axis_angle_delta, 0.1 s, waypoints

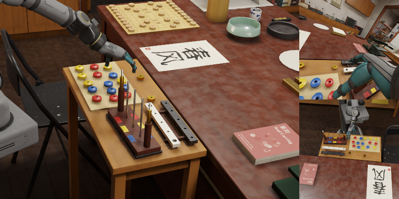R 491 -109 147, 35 11 -93, 46 -88 7, 81, tips 13 -10 103, 20 89 104, 5 90 105. Base. Camera -472 -1236 944, 60 60 -53, 74 -67 6

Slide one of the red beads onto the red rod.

position: -2.0 1.2 -1.4; rotation: 0.36 0.40 -0.85 8.3; thumb: 0.0 0.0 0.0
base: 0.0 0.0 0.0
